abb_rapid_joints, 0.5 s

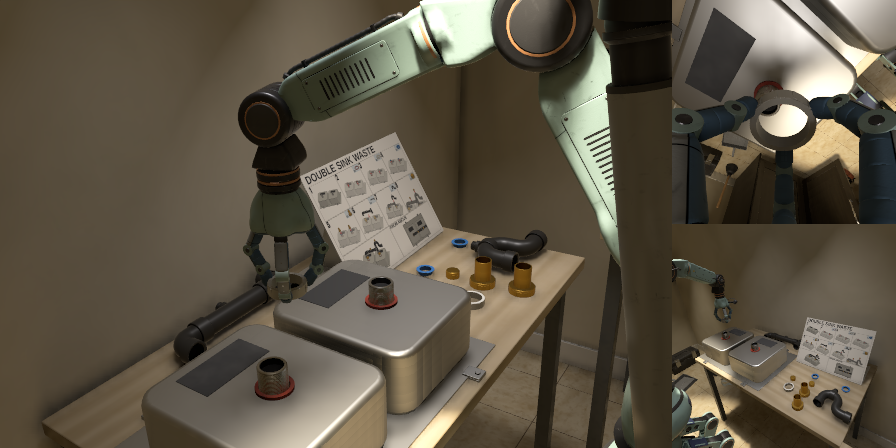R joints -24 12 92 -5 65 -167, 436 187 280, 1 0 -100, -98 -22 -1, 49, tips 0 -34 145, 28 16 145, -28 16 145. Torso joints 170. Base. Camera -203 742 725, 64 -66 -39, -73 -68 -5
MoveAbsJ [-23.9,12.4,92.4,-5.1,64.9,-167.2], vmax, fine, tool0;
g_MoveTo 49.2;
Set_thumb [0.0,-33.5,145.0];
Set_index [27.6,16.2,144.9];
Set_middle [-27.8,16.4,145.0];
Set_torso [170.2];
Set_base [0.0,0.0,0.0];

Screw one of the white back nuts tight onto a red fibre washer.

MoveAbsJ [-28.8,19.9,95.6,-6.5,54.6,-164.2], vmax, fine, tool0;
g_MoveTo 34.4;
Set_thumb [0.0,-4.6,132.2];
Set_index [-7.8,-4.1,123.5];
Set_middle [7.0,-3.9,123.6];
Set_base [0.0,0.2,0.0];
